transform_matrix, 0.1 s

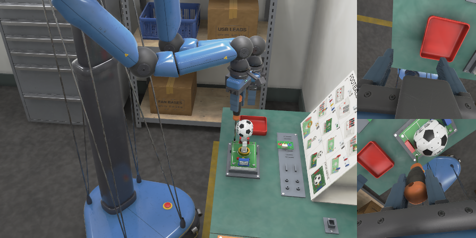R 419 209 208, 0 0 -100, 17 -99 0, 33. L 342 408 114, 0 0 -100, 59 -81 0, 82. Base. Camera 1123 -775 1045, -57 56 -60, 72 70 -3
right matrix: 0.985 0.170 0.002 0.419 0.170 -0.985 -0.003 0.209 0.001 0.003 -1.000 0.208; gripper: 0.033
left matrix: 0.807 0.591 0.000 0.342 0.591 -0.807 0.004 0.408 0.002 -0.003 -1.000 0.114; gripper: 0.082
base: 0.000 0.000 0.000

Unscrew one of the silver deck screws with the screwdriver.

right matrix: 0.991 -0.132 0.000 0.420 -0.132 -0.991 -0.004 0.209 0.000 0.004 -1.000 0.212; gripper: 0.000
left matrix: 0.807 0.591 0.000 0.342 0.591 -0.807 0.004 0.409 0.002 -0.003 -1.000 0.114
